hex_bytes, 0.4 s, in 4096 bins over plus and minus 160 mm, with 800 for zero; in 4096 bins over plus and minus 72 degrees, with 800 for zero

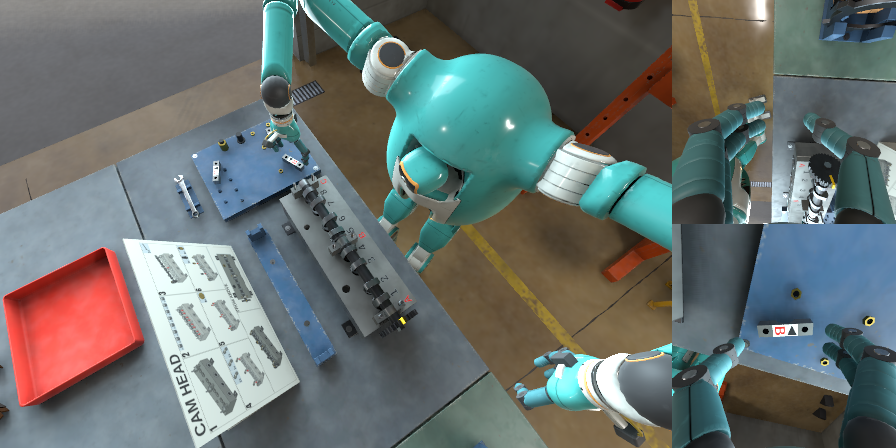R -145 762 584, 1 100 0, -82 1 57, 89, tips 0 -54 146, 12 53 147, -12 52 147. L 341 594 -28, 1 100 0, -85 1 -53, 42, tips 0 31 145, 12 -29 146, -12 -29 147. Base. Camera 822, -1 91 41, 100 1 0

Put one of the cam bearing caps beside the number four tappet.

80A81285A8008008004A7800800800800800800800800800800800800800800800A9B800800800800800800800800800800800800
